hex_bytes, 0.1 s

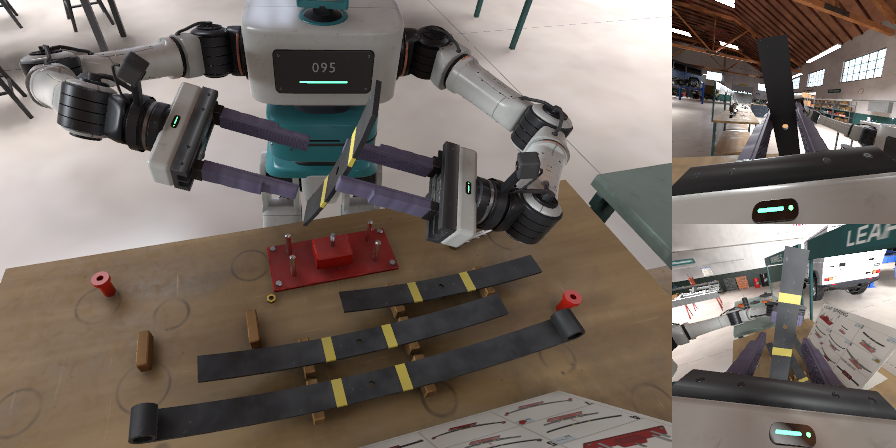R -45 351 410, 97 24 -8, -15 27 -95, 66. L 28 337 393, -97 -24 9, 15 -27 95, 45. Base. Camera 743, 2 75 66, 100 -3 0

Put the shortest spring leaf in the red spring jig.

8067FF8348097E38097C1800800800800800800BB0800800800
